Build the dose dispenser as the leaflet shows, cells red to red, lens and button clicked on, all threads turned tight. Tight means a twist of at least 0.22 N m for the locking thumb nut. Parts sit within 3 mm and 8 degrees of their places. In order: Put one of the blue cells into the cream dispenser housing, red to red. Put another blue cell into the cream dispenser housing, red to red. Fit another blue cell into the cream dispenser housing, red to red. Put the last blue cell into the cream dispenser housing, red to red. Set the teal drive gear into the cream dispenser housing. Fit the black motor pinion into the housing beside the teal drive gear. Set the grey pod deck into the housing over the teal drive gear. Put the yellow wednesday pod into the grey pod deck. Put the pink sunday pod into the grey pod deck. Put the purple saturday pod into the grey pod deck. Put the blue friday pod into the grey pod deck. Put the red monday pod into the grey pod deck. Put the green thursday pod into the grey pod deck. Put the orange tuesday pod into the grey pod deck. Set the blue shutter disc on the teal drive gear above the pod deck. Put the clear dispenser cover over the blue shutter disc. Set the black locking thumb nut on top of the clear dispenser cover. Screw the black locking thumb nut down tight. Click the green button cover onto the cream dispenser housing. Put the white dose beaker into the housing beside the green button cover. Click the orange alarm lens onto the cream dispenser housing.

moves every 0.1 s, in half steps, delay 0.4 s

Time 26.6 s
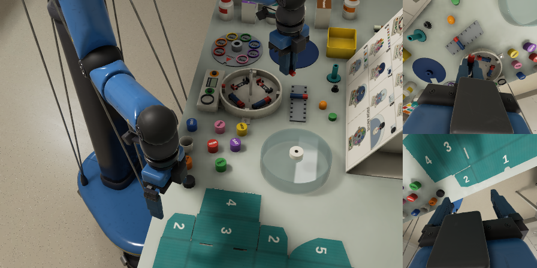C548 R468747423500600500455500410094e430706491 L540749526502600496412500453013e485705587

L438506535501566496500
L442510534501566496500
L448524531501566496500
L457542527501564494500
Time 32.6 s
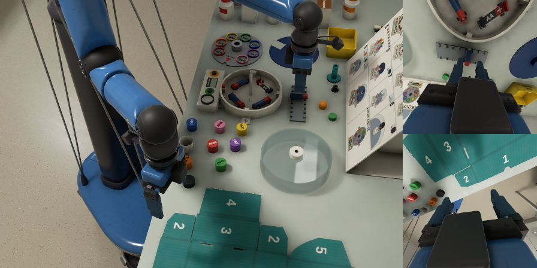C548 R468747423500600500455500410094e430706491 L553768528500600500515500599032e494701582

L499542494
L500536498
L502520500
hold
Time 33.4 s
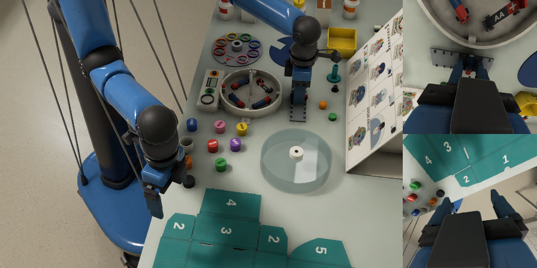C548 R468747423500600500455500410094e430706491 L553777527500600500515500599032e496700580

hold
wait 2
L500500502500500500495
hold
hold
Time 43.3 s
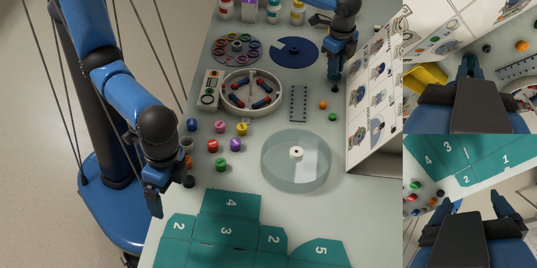C548 R468747423500600500455500410094e430706491 L581768547500600500422500437015e511694584

L437440484
L413468479500498502500
L401488474
L399496472500498502500
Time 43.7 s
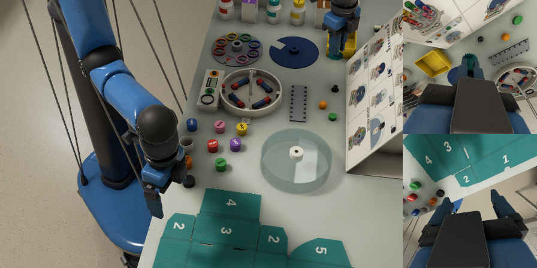C548 R468747423500600500455500410094e430706491 L577748546501600500423500436015e507697585

L398500475
L400502476
L399502474500498500500
L401500474
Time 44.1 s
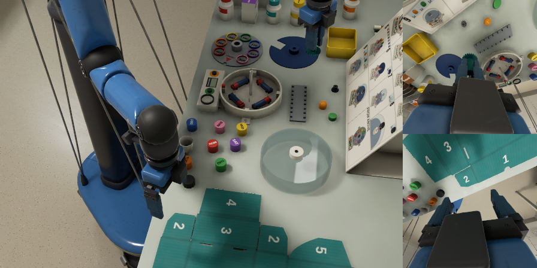C548 R468747423500600500455500410094e430706491 L557744541500600500424500435015e494703587

L411502478500498502500
L419506480
L437512484
L456516490
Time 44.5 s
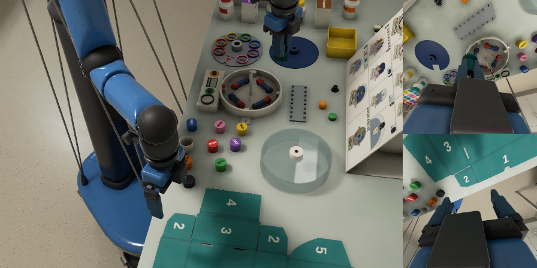C548 R468747423500600500455500410094e430706491 L534744535501600500424501435015e481707592

L478510495498498500500
hold
hold
hold
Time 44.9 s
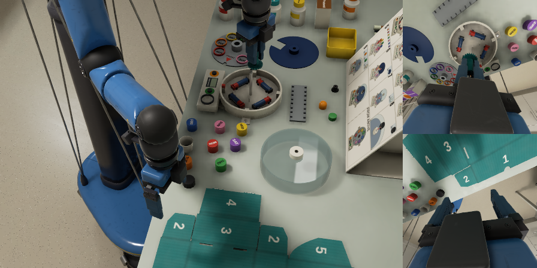C548 R468747423500600500455500410094e430706491 L520746532500600501425501434015e476708595

hold
hold
L500504500
L500508500
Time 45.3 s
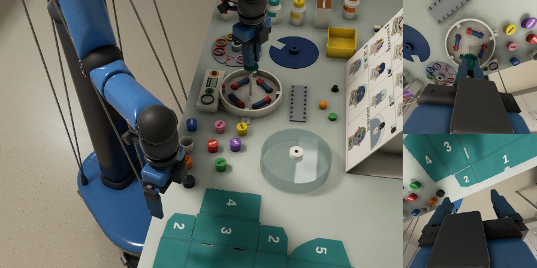C548 R468747423500600500455500410094e430706491 L519747532500600500425500433015e475708595

L500510500
L500510500
L500508500
L498510500
L498516500
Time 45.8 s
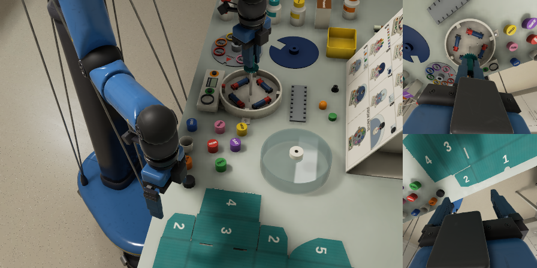C548 R468747423500600500455500410094e430706491 L519748531500600500425500433015e475708596

L500524500
L500540500
L500552502
L500560502
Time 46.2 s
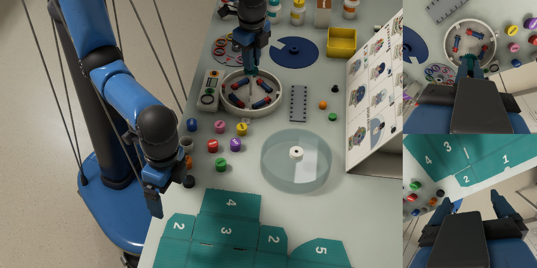C548 R468747423500600500455500410094e430706491 L519751531500600500425500433015e475708596

L500562500
L500550500
L498536500
L498524500
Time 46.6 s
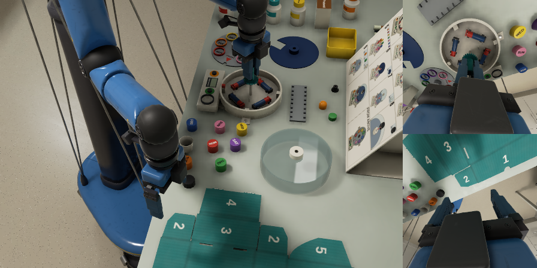C548 R468747423500600500455500410094e430706491 L519762532500600500425500433015e474708597

L500514500
L500508500
L500504500
hold
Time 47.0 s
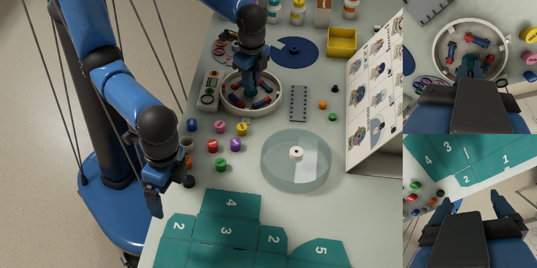C548 R468747423500600500455500410094e430706491 L519771531500600500425500433015e474708597

hold
L500500500500500500512
hold
hold
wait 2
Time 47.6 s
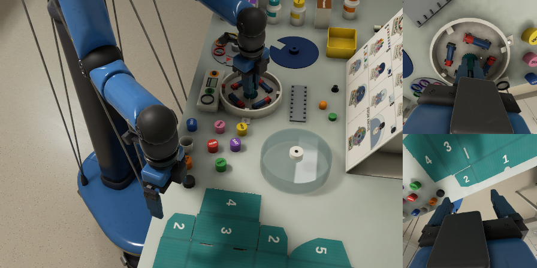C548 R468747423500600500455500410094e430706491 L519772531500600500425500433015e474708597

hold
L500472500
L500440500
L500418500
L502408501
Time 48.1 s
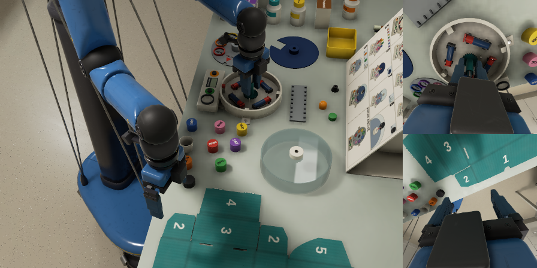C548 R468747423500600500455500410094e430706491 L519772531500600500425500433027e474708597

L525412502
L552428502500498502500
L579456502502496501500
L597484504502496500504
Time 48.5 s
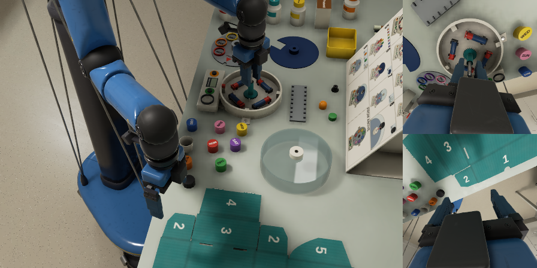C548 R468747423500600500455500410094e430706491 L519758531500600500425500433027e474708597

L604496504500494500500
L604500506500494500500
L604500506500496498500
L604500504500496498500
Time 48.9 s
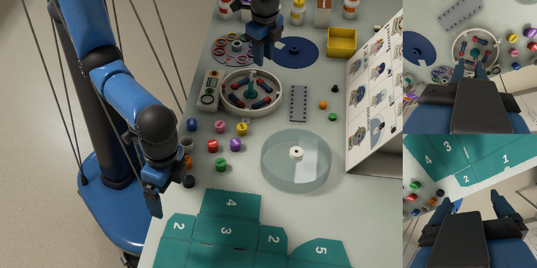C548 R468747423500600500455500410094e430706491 L533745532500600500427500432027e483706589

L602502505500496498500
L600510505500494498500
L587536502
L568564502500496498500
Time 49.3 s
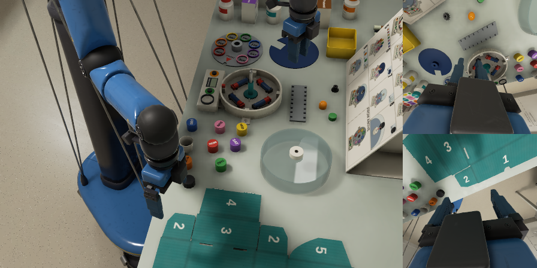C548 R468747423500600500455500410094e430706491 L556745533499600500429499429031e498700583

L540578503500494498500
L515578501
L502568500500498498500
L498552499500498498500
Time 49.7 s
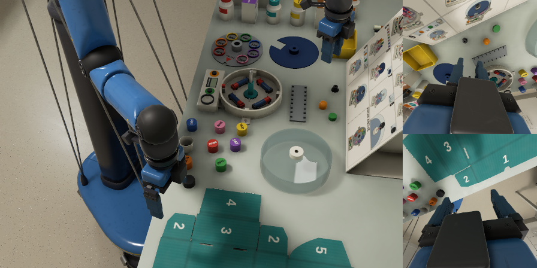C548 R468747423500600500455500410094e430706491 L577751534499600500432499427031e511692578

L498526499
L498508500
L500502500500500500500
L500500500
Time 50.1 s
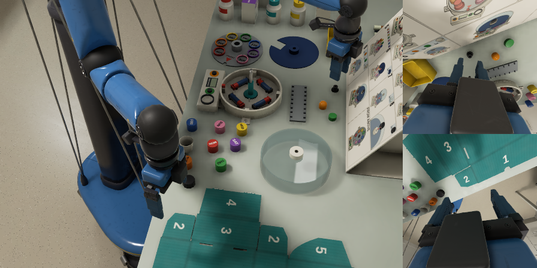C548 R468747423500600500455500410094e430706491 L580767535500600500434500425031e515689576

hold
L498502500
L500516500
L502530500
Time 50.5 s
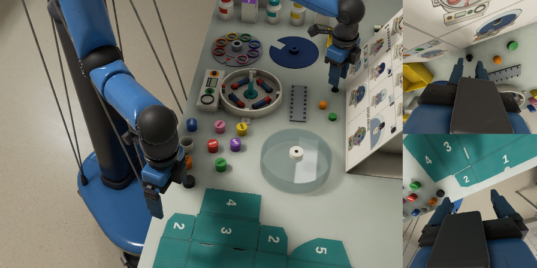C548 R468747423500600500455500410094e430706491 L580769535500600500434500425031e515689576

L502530500
L502526500
L502514500
L500504500
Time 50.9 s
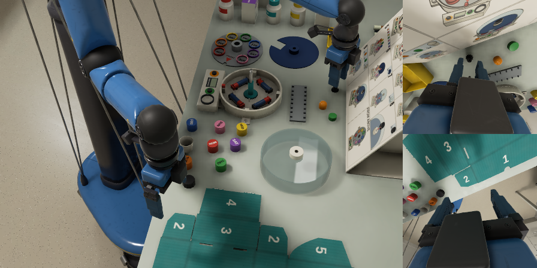C548 R468747423500600500455500410094e430706491 L580772535500600500434500425031e517687575

L498500500
L498498500500500500477
hold
hold
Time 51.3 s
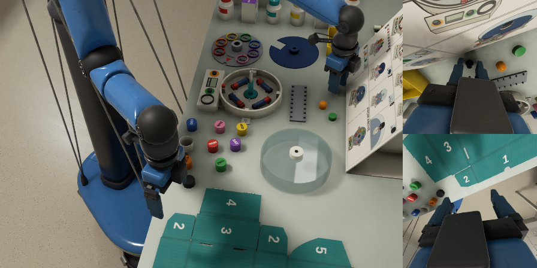C548 R468747423500600500455500410094e430706491 L581776534500600500434500425031e519685574

hold
hold
hold
hold
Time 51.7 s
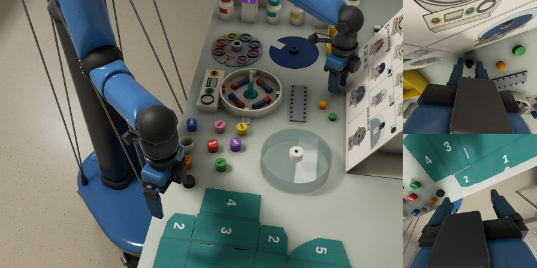C548 R468747423500600500455500410094e430706491 L581776534500600500434500425018e519685574

L500500500500500500490
hold
hold
hold
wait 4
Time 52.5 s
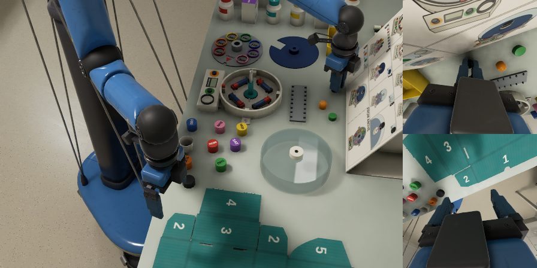C548 R468747423500600500455500410094e430706491 L581776534500600500434500425012e519685574

hold
hold
L500502500
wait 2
L500474500
L500442500
L500416500500502500500
L496402501500504500500
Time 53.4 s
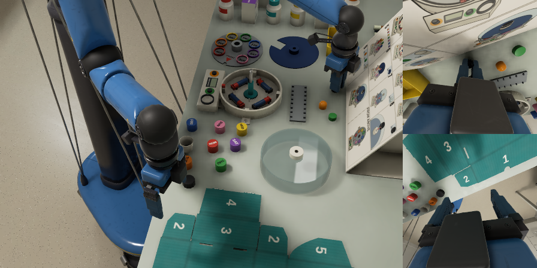C548 R468747423500600500455500410094e430706491 L581776534500600500434500425012e519685574

L477404497500506500500
L455416492502508501500
L427444488502510501500
L406474483500510502500
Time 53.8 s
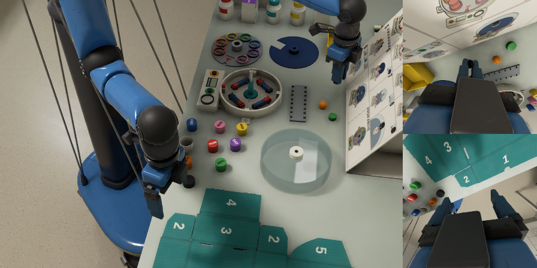C548 R468747423500600500455500410094e430706491 L581762534500600500433500426012e513691577

L395492482500508502500
L395498482500508500500
L395500482500508500500
L393500482500508502500
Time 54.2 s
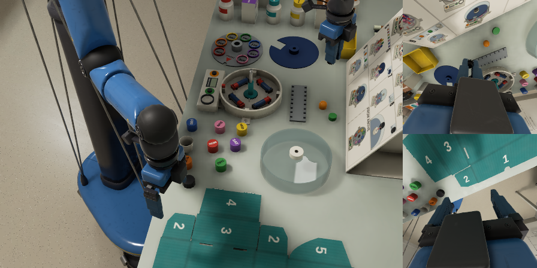C548 R468747423500600500455500410094e430706491 L569747532500600500429500430012e502698580

L395502483500508502500
L397506483500510502500
L404524484500510502500
L416546485498508500500
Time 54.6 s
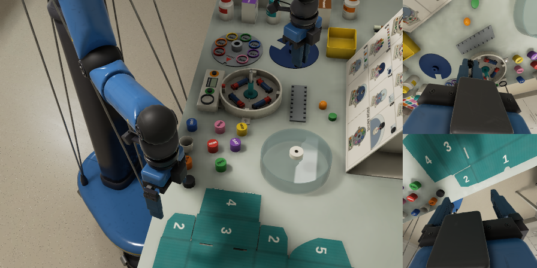C548 R468747423500600500455500410094e430706491 L545746528501600500424501434012e488704584

L447566492498508500500
L477576497
L496568499500504500500
L500552500500504500500
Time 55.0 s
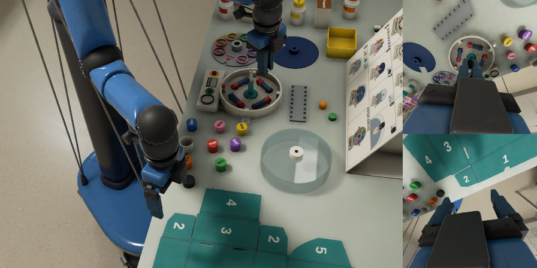C548 R468747423500600500455500410094e430706491 L523750524500600501420501440012e478707590

L500526500
L500506500
hold
hold
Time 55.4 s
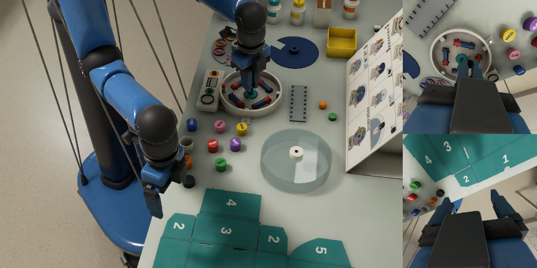C548 R468747423500600500455500410094e430706491 L518765523500600501418500443012e477707591

hold
hold
L500508500
L500514500500502500500
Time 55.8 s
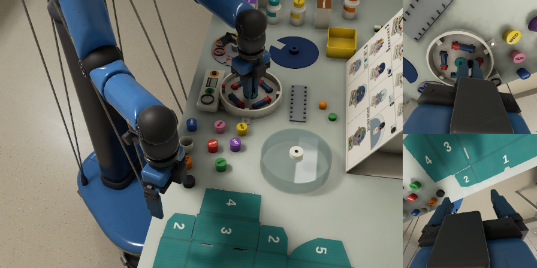C548 R468747423500600500455500410094e430706491 L518768523500600500417500444012e477707591

L499512502
L499510502
L500510500
L500508500
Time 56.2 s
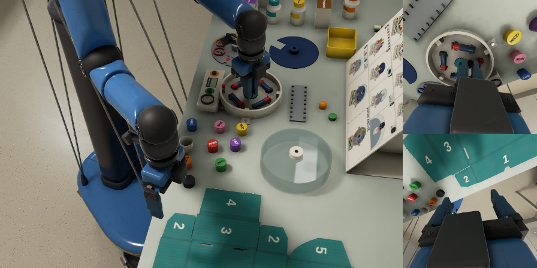C548 R468747423500600500455500410094e430706491 L519769523500600500417500444012e477707591

L500512500
L500514500
L500510500
L500508500
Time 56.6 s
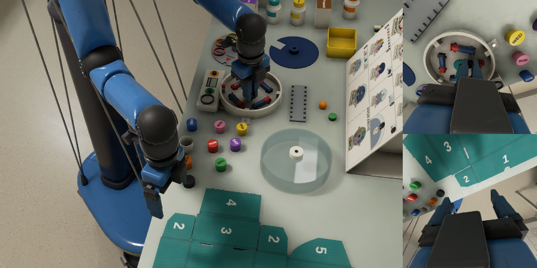C548 R468747423500600500455500410094e430706491 L518771524500600500417500444012e477707591

hold
hold
L500500500500500500510
L500500500500500500508
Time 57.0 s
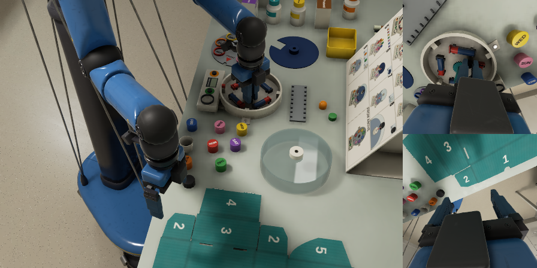C548 R468747423500600500455500410094e430706491 L519774523500600500417500444012e477707591

hold
hold
hold
hold
hold
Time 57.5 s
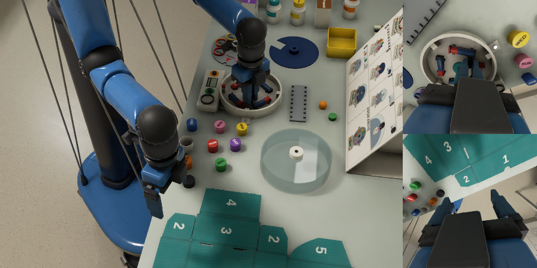C548 R468747423500600500455500410094e430706491 L519774523500600500417500444021e477707591

hold
L500472500
L499440502500498500525
L499418506500494500500
L498408517500492500500
L494422546500490500500
L492446578500490502500
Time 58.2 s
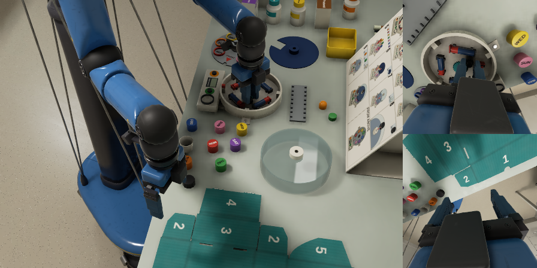C548 R468747423500600500455500410094e430706491 L519769523500600500417500444020e476707592

L488468599500490502500
L486490608500492500500
L487500610502492500500
L488502608502490500500
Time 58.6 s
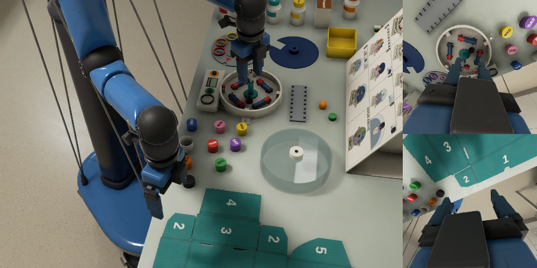C548 R468747422500600500455500410094e430706491 L518752530500600500421500439045e473708598

L490502605502490500500
L489504603502490500500
L489512603502490500500
L490526597500492500500
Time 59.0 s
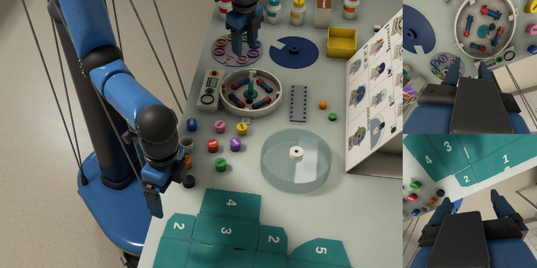C548 R468746423500600500455500410094e430706491 L515750554500600499425500434045e461709614

L492550570500492500500
L495570540502492500500
L498568519502494500500
L501552506502496500500
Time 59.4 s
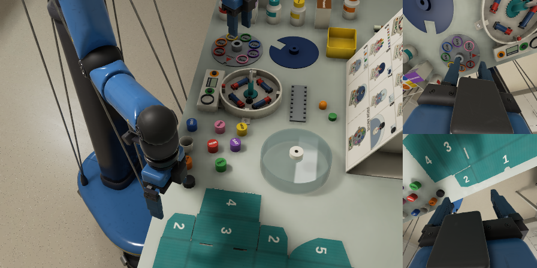C548 R468747423500600500455500410094e430706491 L513751577500600500430500428045e445705620

L500528500
hold
hold
hold
